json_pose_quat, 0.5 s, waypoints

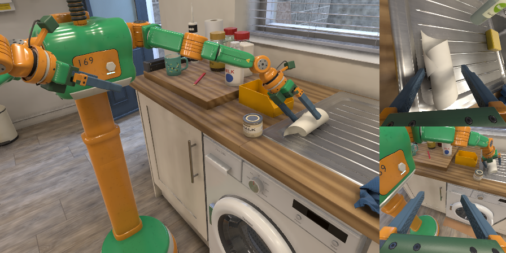R 313 -42 256, -31 80 -51, 95 31 -10, 80. L 520 498 49, 50 44 -75, 85 -10 51, 80. Camera 917 -198 457, -73 47 -50, 57 82 -7
{"right": {"position": [0.313, -0.042, 0.256], "rotation": [0.422, -0.531, -0.689, -0.255], "gripper": 0.080}, "left": {"position": [0.520, 0.498, 0.049], "rotation": [0.027, 0.649, 0.671, 0.356], "gripper": 0.080}}

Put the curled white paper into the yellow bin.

{"right": {"rotation": [0.422, -0.531, -0.689, -0.256]}, "left": {"position": [0.516, 0.499, 0.049], "rotation": [0.027, 0.650, 0.672, 0.355], "gripper": 0.010}}
